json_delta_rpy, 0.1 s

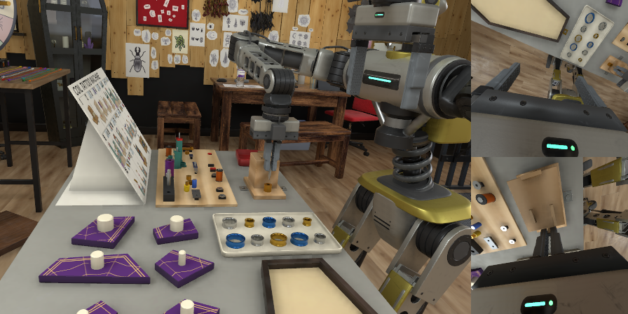R 311 -107 81, 0 0 -100, -98 18 0, 6. L 328 252 319, 0 0 -100, 0 -100 0, 110. Base. Camera 728 706 383, -35 -89 -30, -94 35 7

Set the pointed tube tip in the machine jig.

{"right": {"position": {"x": -0.2, "y": -0.1, "z": -1.5}, "grip": 0.00}}
